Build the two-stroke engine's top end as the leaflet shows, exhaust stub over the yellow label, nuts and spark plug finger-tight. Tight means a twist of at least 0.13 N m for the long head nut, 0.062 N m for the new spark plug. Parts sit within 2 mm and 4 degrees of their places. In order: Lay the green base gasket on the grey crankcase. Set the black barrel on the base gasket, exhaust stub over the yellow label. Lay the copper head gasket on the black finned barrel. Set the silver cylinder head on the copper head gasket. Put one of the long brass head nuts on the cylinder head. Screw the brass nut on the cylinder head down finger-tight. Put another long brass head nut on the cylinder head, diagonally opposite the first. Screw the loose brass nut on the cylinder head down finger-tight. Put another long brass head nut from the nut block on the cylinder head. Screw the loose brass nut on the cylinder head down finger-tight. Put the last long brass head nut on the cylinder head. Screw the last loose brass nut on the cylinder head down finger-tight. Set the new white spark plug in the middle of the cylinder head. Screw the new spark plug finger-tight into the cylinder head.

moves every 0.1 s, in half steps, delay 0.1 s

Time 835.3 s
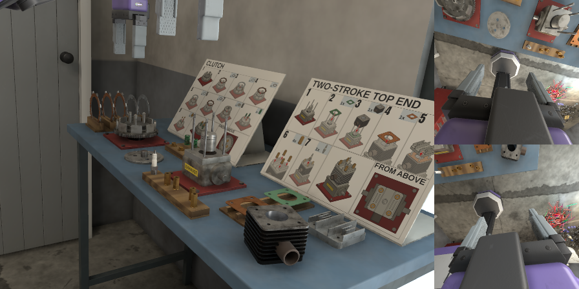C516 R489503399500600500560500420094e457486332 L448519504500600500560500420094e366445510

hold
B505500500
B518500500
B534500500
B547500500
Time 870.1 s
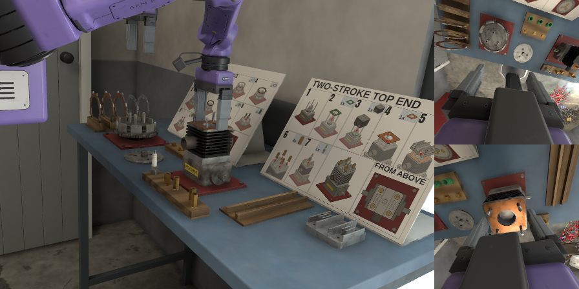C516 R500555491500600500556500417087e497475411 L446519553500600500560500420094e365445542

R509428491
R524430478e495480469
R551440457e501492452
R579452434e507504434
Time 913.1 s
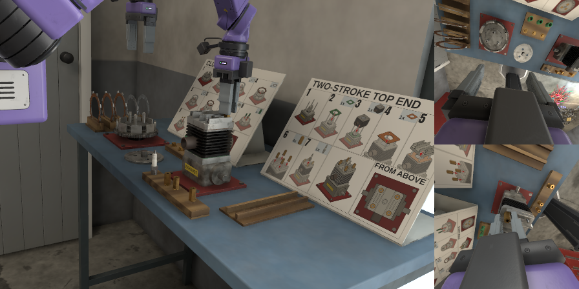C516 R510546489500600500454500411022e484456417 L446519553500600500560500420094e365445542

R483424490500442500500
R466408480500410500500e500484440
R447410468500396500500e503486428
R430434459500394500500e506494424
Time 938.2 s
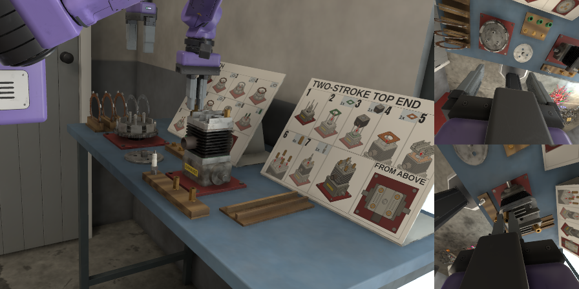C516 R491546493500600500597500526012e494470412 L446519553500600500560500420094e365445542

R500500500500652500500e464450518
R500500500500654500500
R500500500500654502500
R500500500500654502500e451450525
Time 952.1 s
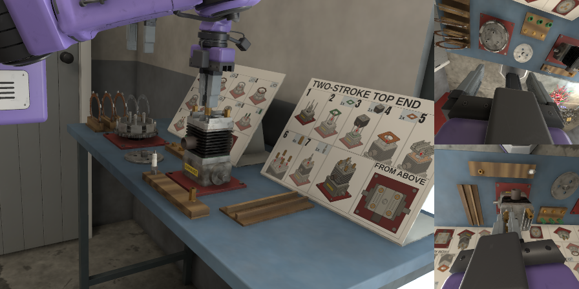C516 R499542481500600500427500569012e500482398 L446519553500600500560500420094e365445542

R500512500
R500512500
R500512500
R500512498
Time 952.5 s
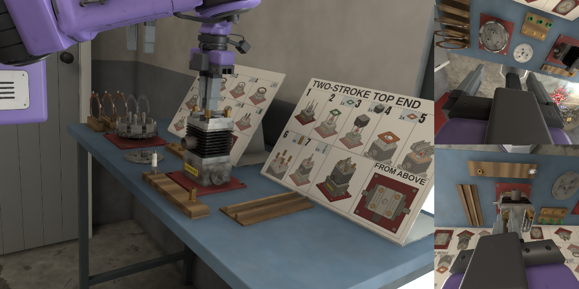C516 R499544481500600500427500569012e501483398 L446519553500600500560500420094e365445542

R500514498
hold
R500506500
hold
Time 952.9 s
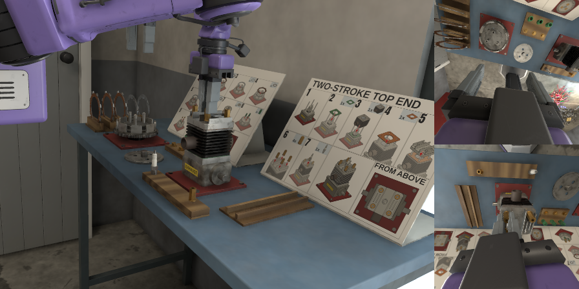C516 R498545481500600500427500569012e501483398 L446519553500600500560500420094e365445542

hold
R500504500500546500500e498494500
R500502500500594500500
R500502500500634500500e490466503
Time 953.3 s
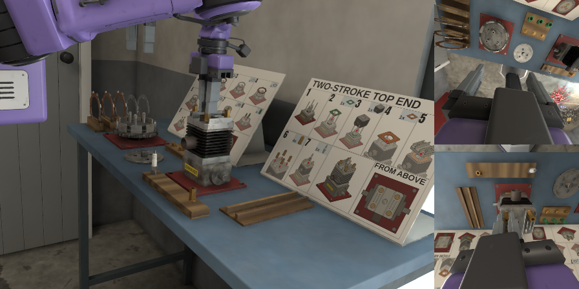C516 R498545481500600500435500576012e501483398 L446519553500600500560500420094e365445542

R500502500500648500500
R500502500500650500500e487462507
R500502500500650500500
R500502498500650502500
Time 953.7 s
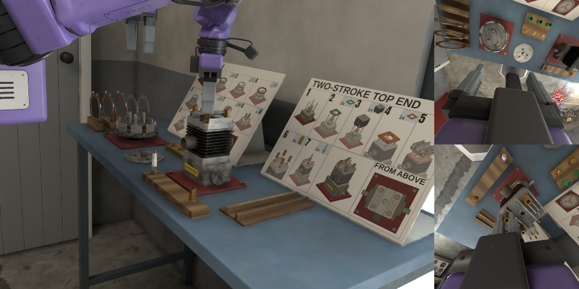C516 R498545481500600500512500599012e499477398 L446519553500600500560500420094e365445542

R500502498500650502500e479454510
R500502500500650502500
R500502500500650502500e476454516
R500500500500652502500
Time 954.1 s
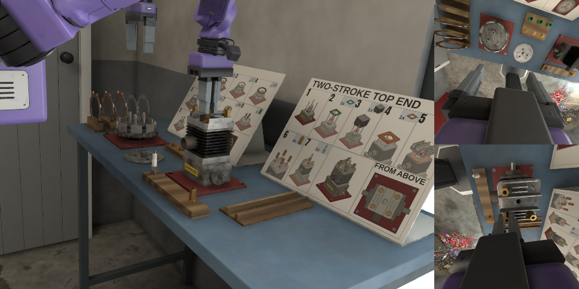C516 R498545481500600500583500556012e496470400 L446519553500600500560500420094e365445542

R500500500500652502500e470452519
R500500500500650502500
R500500500498650502500e463452524
R500500500498650500500
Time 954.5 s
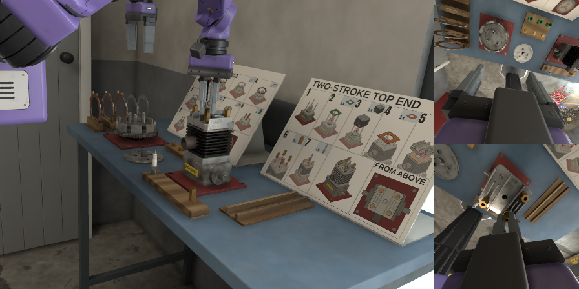C516 R498546481500600500597500474012e491461403 L446519553500600500560500420094e365445542

R500500500498650500500
R500500500500650500500e450450533
R500500500500650500500
R500500500500650500500
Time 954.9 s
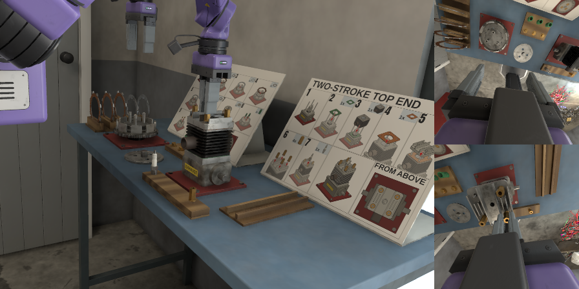C516 R498546481500600500544500410012e483453408 L446519553500600500560500420094e365445542

R500500500500648500500e443458542
R500500500500648500500
R500500500500642500500
R500500500500602500500
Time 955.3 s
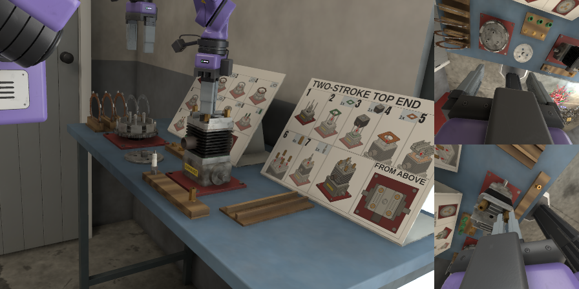C516 R498546481500600500461500408012e474446415 L446519553500600500560500420094e365445542

R500500500500550500510
R500500500500472498500e515508487
R502500498500410498500
R502500498500368500500
